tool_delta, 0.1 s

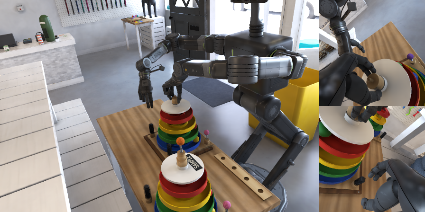R -118 642 1219, 0 100 0, 3 0 -100, 49, tips 15 15 124, 23 79 125, 6 79 125, -10 41 66, -21 39 60. L 21 569 1106, 0 100 -1, 55 -1 -84, 39, tips 15 -19 125, 24 -74 125, 6 -74 125, -10 -41 63, -21 -38 57. Base. Camera 845, -5 48 88, 99 10 0

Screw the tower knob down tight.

R500500500t500500500i500500500m500500500r500500500l500500500 L500500500500501464501t501500500i500500500m500500500r500499502l501499501 B500500500
